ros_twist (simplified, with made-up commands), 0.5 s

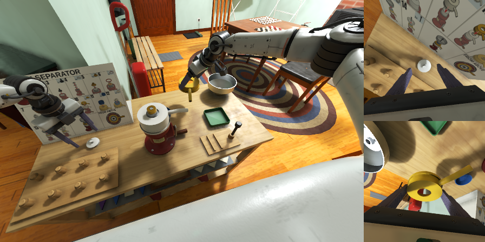R 686 -209 136, 45 25 -86, -50 87 -1, 109. L 529 321 56, 0 0 -100, 75 -66 0, 85. Base. Head -15 52. Camera 143 -20 521, 60 -16 -78, -26 -96 0

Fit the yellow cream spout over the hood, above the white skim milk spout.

right_twist: {linear: {x: -0.071, y: 0.066, z: 0.076}, angular: {x: -0.01, y: 0.00, z: 0.74}}
right_gripper: {position: 0.099}
left_twist: {linear: {x: 0.000, y: 0.000, z: 0.000}, angular: {x: 0.00, y: 0.00, z: 0.00}}
left_gripper: {position: 0.085}
cmd_vel: {linear: {x: 0.000, y: 0.000}, angular: {z: 0.000}}
head: {pan: 0.00, tilt: 0.00}
